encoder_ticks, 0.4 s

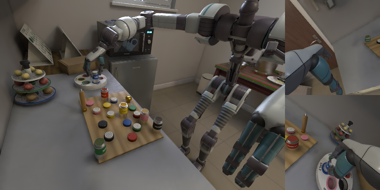R joints 104 79 -91 102 63 -47 39, 719 -522 918, 0 0 -100, 100 -8 0, 32, tips 22 33 153, 30 85 155, 6 84 153. L joints 82 60 -42 115 56 -86 42, 721 318 1079, 0 0 -100, -100 0 0, 119, tips 22 14 152, 30 -130 154, 6 -130 154. Torso joints 455. Base. Camera 1030 312 1311, -56 -63 -53, -78 61 10
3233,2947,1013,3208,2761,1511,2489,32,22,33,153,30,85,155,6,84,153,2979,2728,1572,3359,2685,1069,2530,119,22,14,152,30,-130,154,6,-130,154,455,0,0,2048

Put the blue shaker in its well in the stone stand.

3225,2944,1012,3205,2755,1519,2494,17,25,60,145,29,65,149,7,78,151,2979,2728,1572,3359,2685,1069,2530,119,22,14,152,30,-130,154,6,-130,154,455,0,0,2048
